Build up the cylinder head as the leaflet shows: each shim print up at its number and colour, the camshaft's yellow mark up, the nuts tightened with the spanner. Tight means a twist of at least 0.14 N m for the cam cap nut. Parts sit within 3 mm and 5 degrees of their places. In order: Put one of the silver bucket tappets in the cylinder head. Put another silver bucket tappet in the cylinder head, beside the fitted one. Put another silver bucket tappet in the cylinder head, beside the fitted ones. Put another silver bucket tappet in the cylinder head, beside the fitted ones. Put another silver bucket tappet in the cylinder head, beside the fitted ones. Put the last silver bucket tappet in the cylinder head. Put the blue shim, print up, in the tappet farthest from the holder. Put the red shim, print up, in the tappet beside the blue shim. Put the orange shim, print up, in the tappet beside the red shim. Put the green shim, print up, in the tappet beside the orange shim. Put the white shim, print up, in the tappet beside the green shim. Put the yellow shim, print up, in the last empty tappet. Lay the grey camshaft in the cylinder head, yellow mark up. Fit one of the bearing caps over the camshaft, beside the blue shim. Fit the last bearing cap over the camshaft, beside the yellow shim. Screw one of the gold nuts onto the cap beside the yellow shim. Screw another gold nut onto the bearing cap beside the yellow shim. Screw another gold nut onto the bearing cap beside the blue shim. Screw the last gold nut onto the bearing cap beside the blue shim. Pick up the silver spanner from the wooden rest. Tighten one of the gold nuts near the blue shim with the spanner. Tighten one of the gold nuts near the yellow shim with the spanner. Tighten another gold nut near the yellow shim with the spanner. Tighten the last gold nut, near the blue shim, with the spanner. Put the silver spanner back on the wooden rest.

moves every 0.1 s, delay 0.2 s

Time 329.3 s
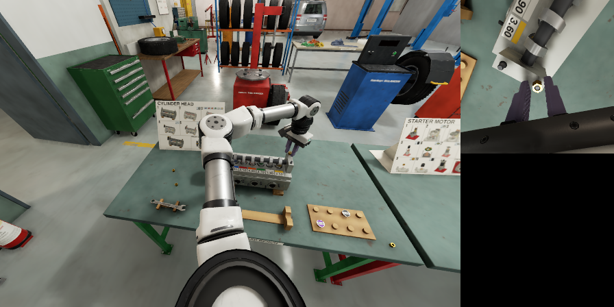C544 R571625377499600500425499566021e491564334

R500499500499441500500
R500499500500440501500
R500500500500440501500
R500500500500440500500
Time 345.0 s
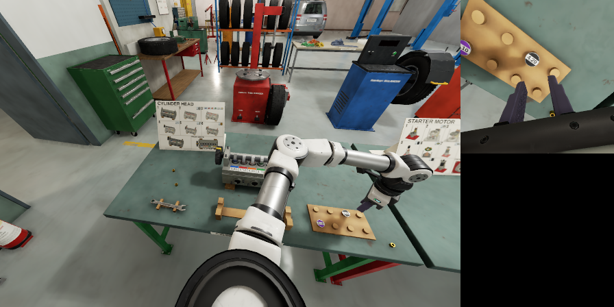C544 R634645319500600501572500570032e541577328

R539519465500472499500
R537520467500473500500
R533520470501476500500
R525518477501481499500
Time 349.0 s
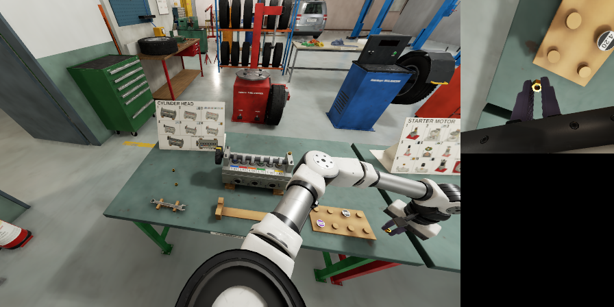C544 R647652303501600500444501583012e557582319

R459481532499462500500
R459481532500462501500
R459481531500462501500
R459480531500463501500
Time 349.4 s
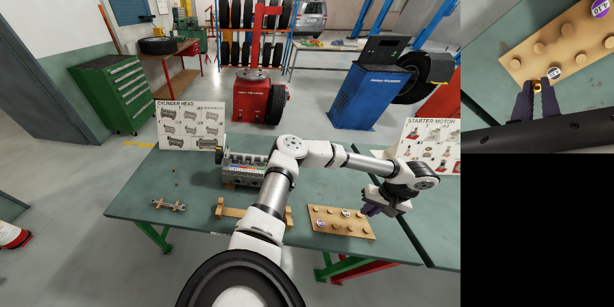C544 R630644316501600500409501541012e539576329

R459480532500463501500
R459480532500462501500e459489507
R459481532500462500500
R459481532500463500500
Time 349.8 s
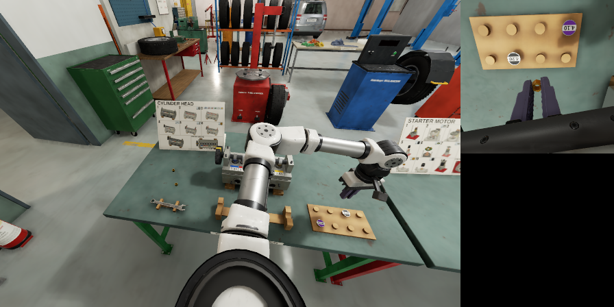C544 R613635330500600501401501488012e522570334

R459481532500463501500
R459480532500462501500
R459481531500462500500
R459481531500463500500
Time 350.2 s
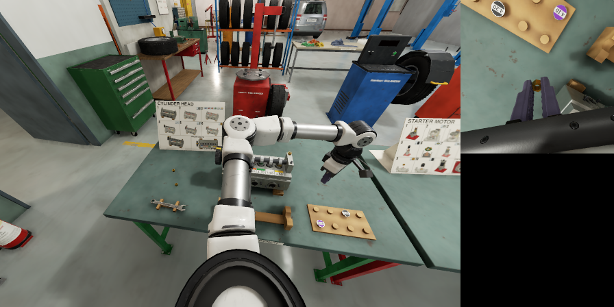C544 R596628343500600501421501438012e505566336

R460482530500464500500
R463484529500466501500
R471489523500473501500
R480494516500481501500e488498497
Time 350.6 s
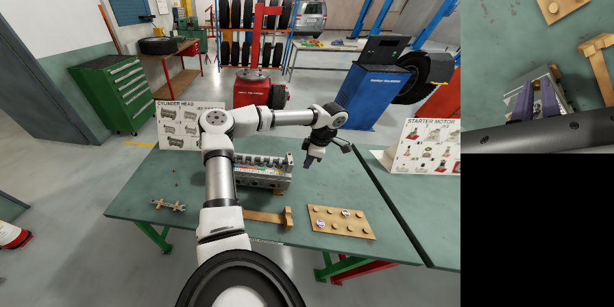C544 R579620356500600501464501407012e490560334

R489497508500490500500
hold
R500500501
hold
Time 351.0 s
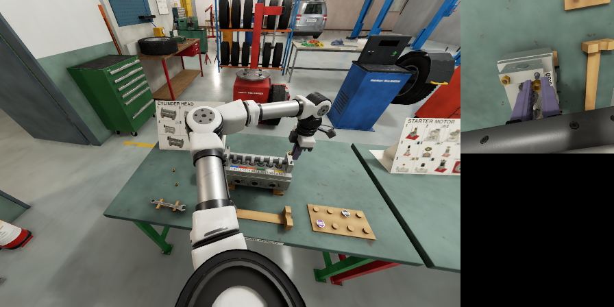C544 R569616364499600501494501400012e484558332

R500501500
R500504500500496500500
R500507500500492499500
R500508500500490498500
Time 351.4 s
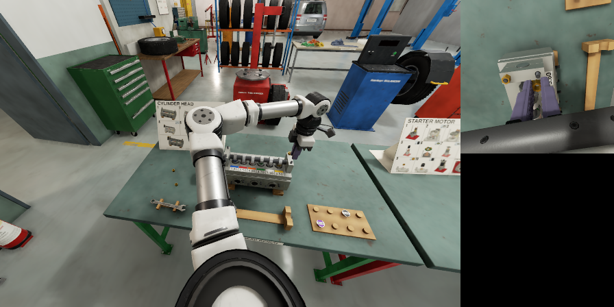C544 R569616364499600501494501400012e484558332

R499508500499490498500
R499506500499493499500
R500505500
R501506500
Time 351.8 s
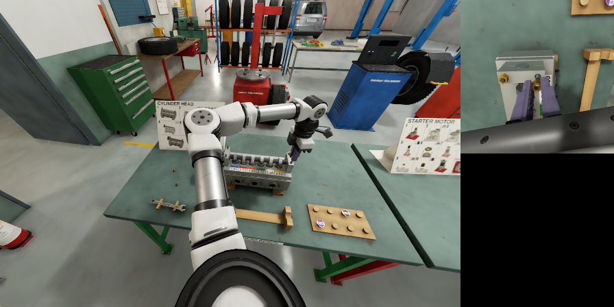C544 R569620364501600500508500400012e483560332

R500507499
R500507499
R500507500
R500506500
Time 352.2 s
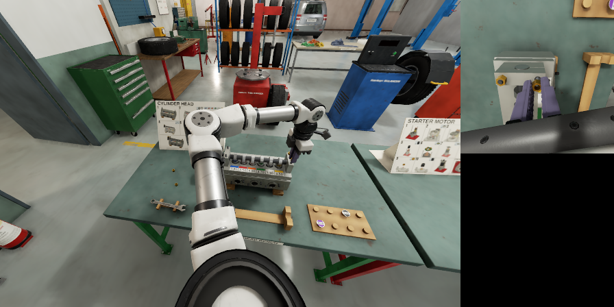C544 R569622364501600500509500400012e483561332

R500504500
R500502501
hold
hold
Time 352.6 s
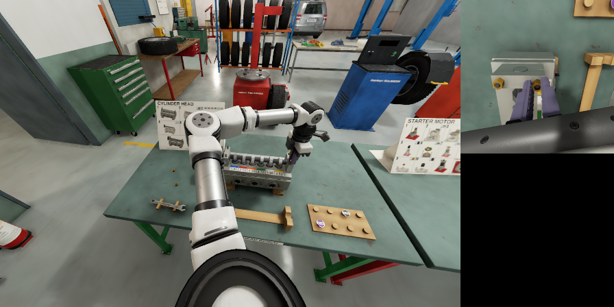C544 R569624364501600500509500400012e483561333

R500502501500524500500
R500502500500548500500
R500502500500559499500
R499502500500560499500
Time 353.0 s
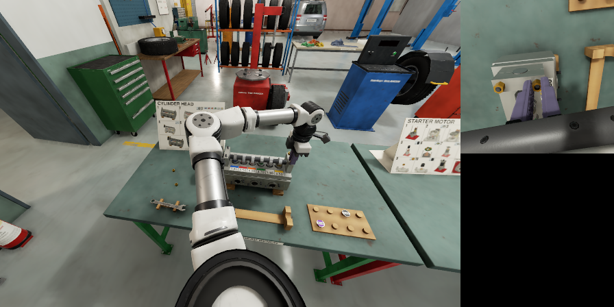C544 R569624364501600500487500401012e483562333

R499502500500560499500
R499502500500560500500
R499502500500560500500
R499502500500561499500
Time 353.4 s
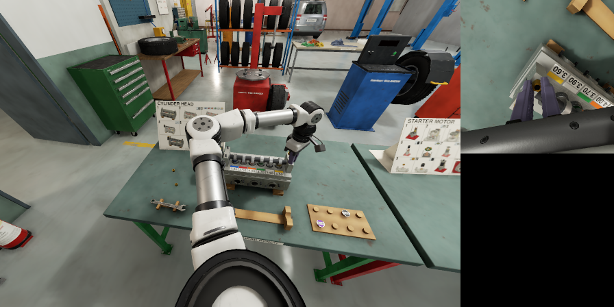C544 R569624364500600499411500454012e483565333

R499502500500561499500
R499502500500560500500
R499502500500560500500
R499502500500560500500e500509501
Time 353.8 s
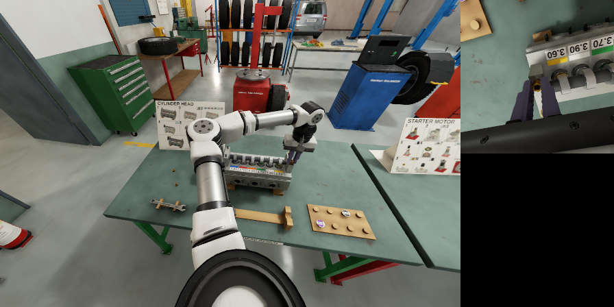C544 R569624364500600499407500537012e484568334

R499502500500560500500
R499501500500561500500
R499501500500561500500
R499501500499560500500
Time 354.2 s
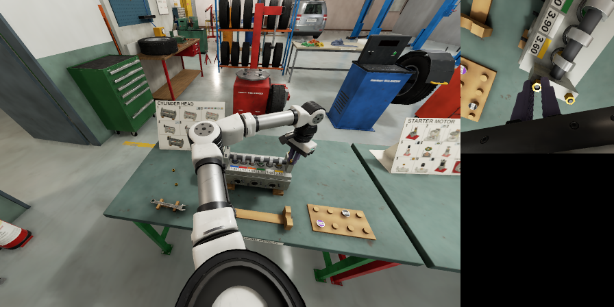C544 R569624364499600500468500595012e484570334

R499501501499560500500
R499501501500560499500
R499501501500560499500
R499501501500559500500
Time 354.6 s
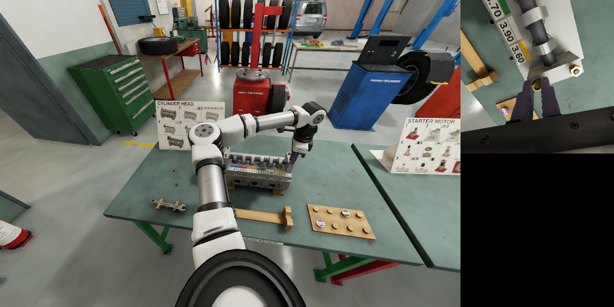C544 R569624364499600501542500591012e484571334

R499501501500559500500
R499501501500560500500
R499501501500560500500
R500501501500559500500
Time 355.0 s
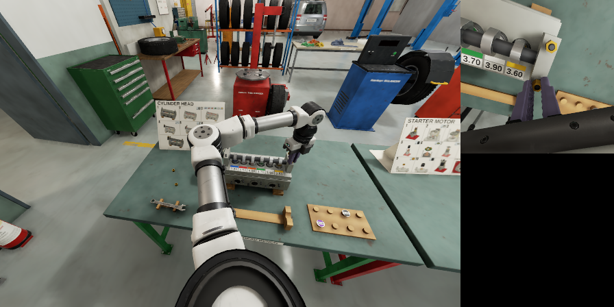C544 R569624364500600501599500517012e483573334

R500501501500559499500
R500501501500559499500
R500501501500557499500
R500501500501553500500e501513501
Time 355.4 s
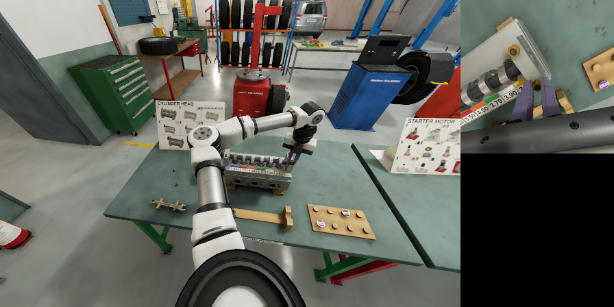C544 R569624364501600501578500437012e483574334

R500501499501537500500e501518501
hold
R500501499500504500500
hold
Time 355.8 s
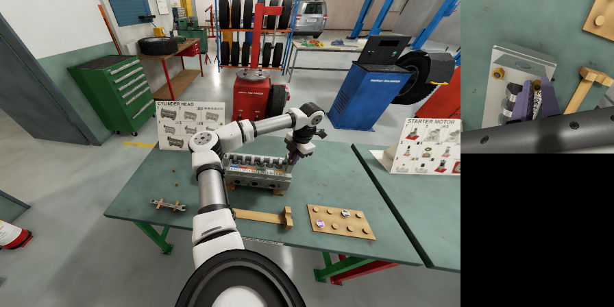C544 R569625364501600501536501407012e483578334

hold
R500501499500499500510
R500501499500499500509
hold
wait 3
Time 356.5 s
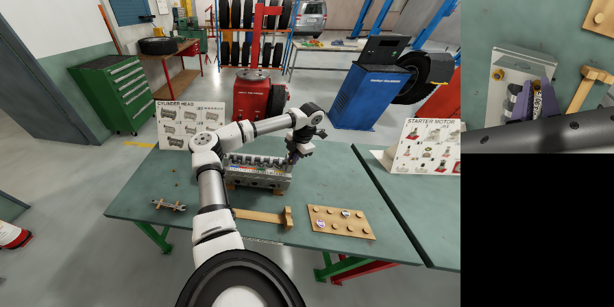C544 R569625364501600501535501406012e483579334

hold
R500500501499483500500
R500500502499460500500
R500500501500445500500
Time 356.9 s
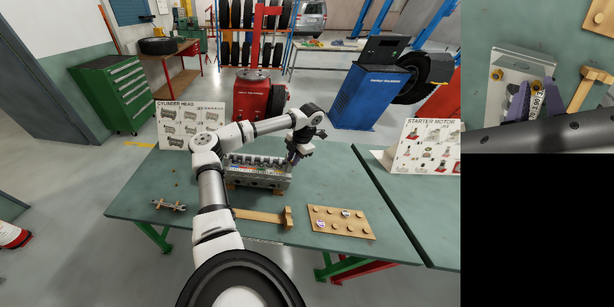C544 R569625364501600501542500409021e483579334

R500499500500441500500
R500499500500440501500e501500500
R500500500500440501500
R500500500500440500500
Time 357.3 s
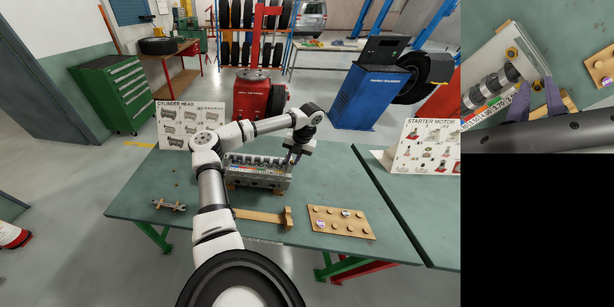C544 R569625364501600501591500459021e483578334

R500499500500440500500e500499500
R500500500500440500500
R500500500500440500500
R500500500500440501500
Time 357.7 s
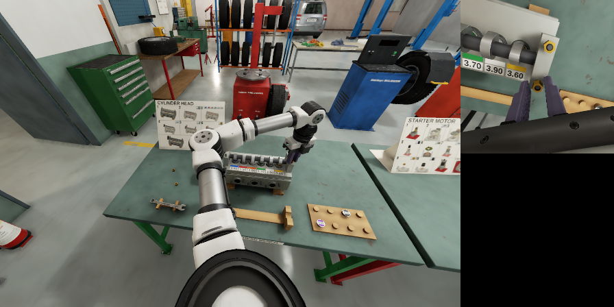C544 R569624364499600501590500543021e484577335

R500500499500440501500e503503501
R500500499500440500500
R500500500500440500500
R499501500500440500500
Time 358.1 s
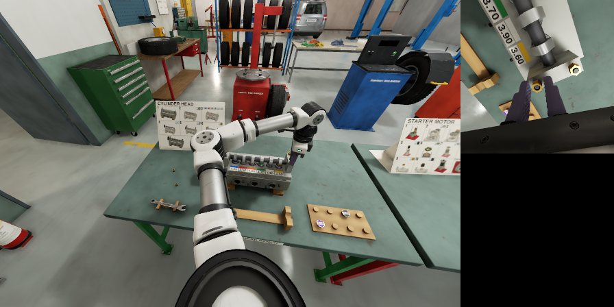C544 R569625364499600500515500599021e484579335

R500500500500440500500
R500500500500440500500
R501499500500440501500
R501500500500440501500e501501500
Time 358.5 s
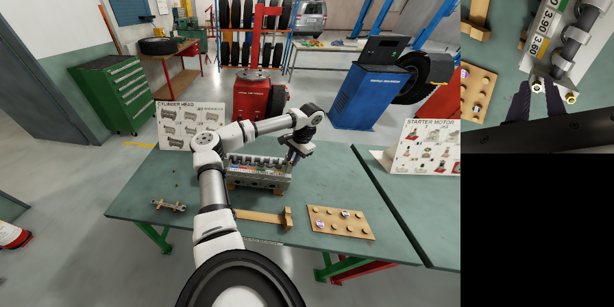C544 R569625364499600499435500576021e484578335

R500500500500440500500
R500500500500440500500
R500498500500440500500e499499500
R500500499500440501500
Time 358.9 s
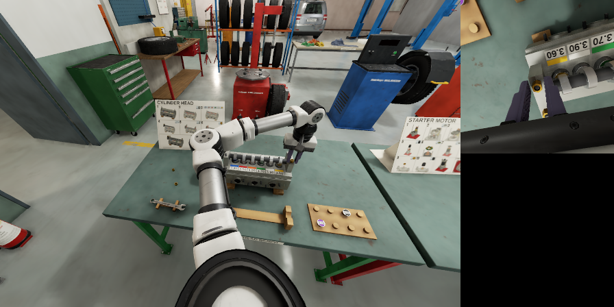C544 R569623364500600499401500510021e484576334

R500501500500440501500
R500501501500440501500
R500500500500441500500e499502500
R500499500500455500500
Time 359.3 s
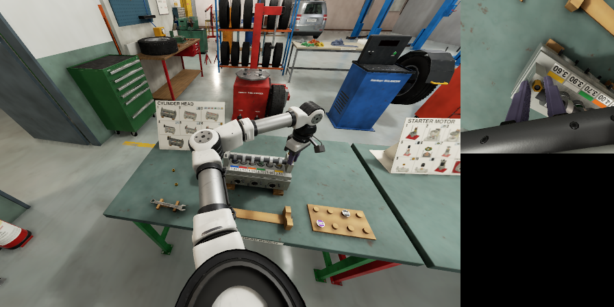C544 R569624364501600499436500423021e483576334

R500500500500474500500
R500500500500487500500
R500500500500491500500
R500500500500492500500
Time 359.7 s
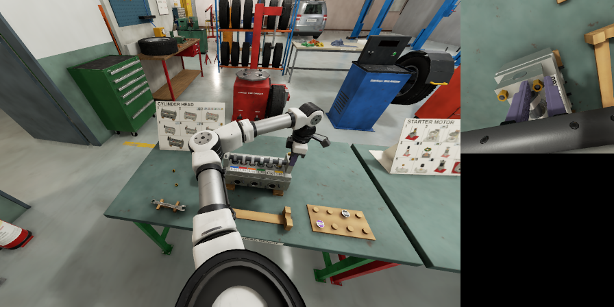C544 R569625364501600500475500403021e483578334

R500500500500492500500
R500500500500492500500
R500500500500491500500
R500500500500491500500
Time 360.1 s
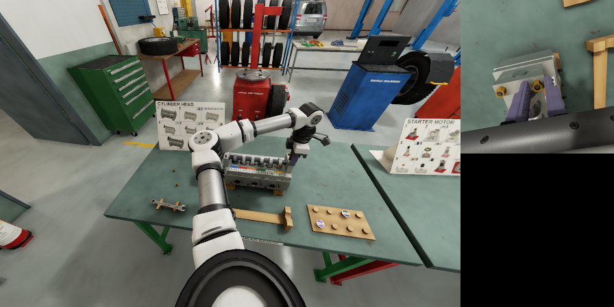C544 R569625364501600500488500401021e483578334

R500500500500492500500
R500500500500492500500
R500500500500492500500e501494500
R502500498500493500500e501462497
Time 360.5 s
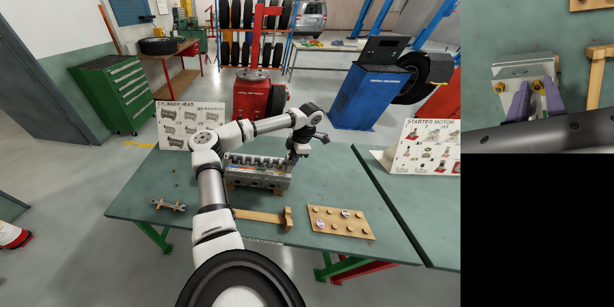C544 R569625364501600500499500400021e483577334

R500500500500492500500e503432491
R498498502500493500500e504444491
hold
hold
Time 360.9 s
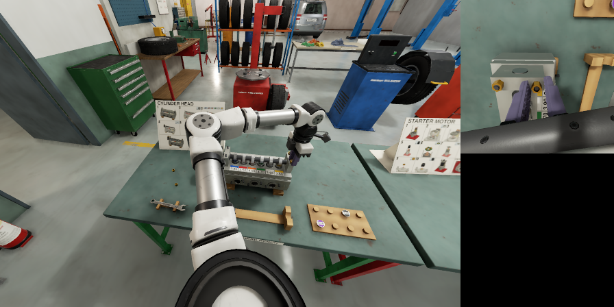C544 R570624364501600501511501401021e483562333

R499500500
R499499500500500500479
hold
hold
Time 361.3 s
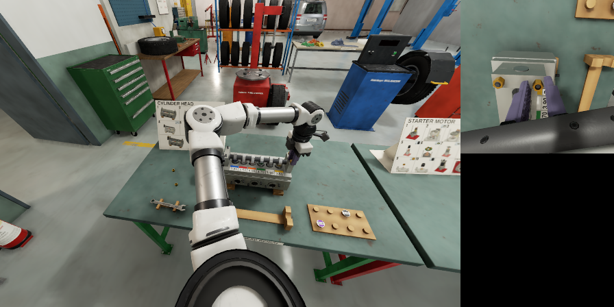C544 R569624364501600500512500401021e484557332

hold
hold
hold
R500500501501504500500
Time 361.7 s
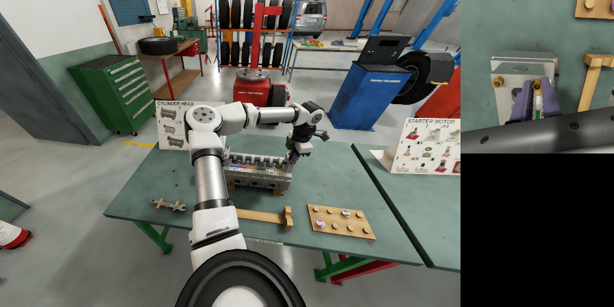C544 R569624364501600500512500401013e484557332

R501500501501524500500
R501500501500546500500
R501500501500557499500
R500501500500560499500
